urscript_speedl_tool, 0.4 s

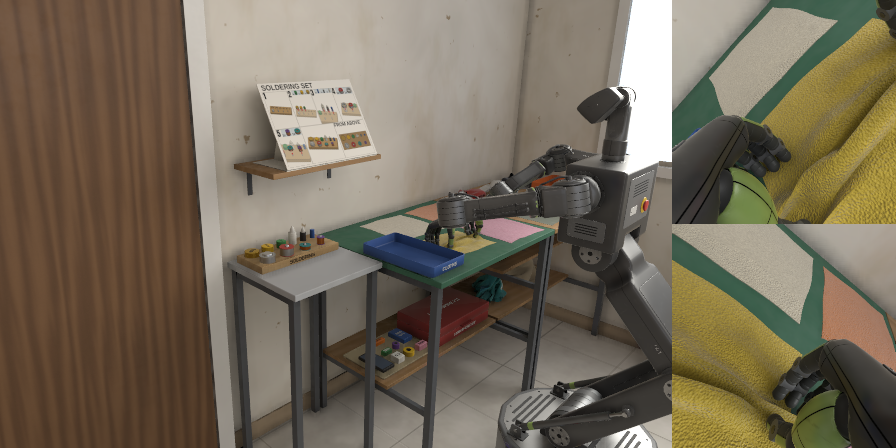R 540 697 2002, 0 100 2, -56 -2 83, 14, tips 16 35 122, 21 64 125, 4 65 125, -12 59 122, -28 61 109. L 395 696 1871, -1 100 0, 48 1 -88, 56, tips 15 -9 124, 21 -81 126, 4 -79 125, -13 -81 122, -28 -82 109. Base. Camera 711, 0 31 95, 100 0 0

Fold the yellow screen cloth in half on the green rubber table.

speedl(in_tool([0.000, 0.000, 0.000, 0.00, 0.00, 0.00]), a=5) # right
rq_move(201) # right
set_thumb([0.000, 0.000, 0.000]) # right
set_index([0.000, 0.000, 0.000]) # right
set_middle([0.000, 0.000, 0.000]) # right
set_ring([0.000, 0.000, 0.000]) # right
set_little([0.000, 0.000, 0.000]) # right
speedl(in_tool([0.001, 0.000, -0.001, -0.08, -0.11, 0.00]), a=5) # left
rq_move(120) # left
set_thumb([0.000, -0.006, 0.000]) # left
set_index([-0.002, 0.005, 0.001]) # left
set_middle([0.000, 0.000, 0.000]) # left
set_ring([0.000, 0.000, 0.000]) # left
set_little([0.000, 0.000, 0.000]) # left
set_base([0.000, 0.000, 0.000])
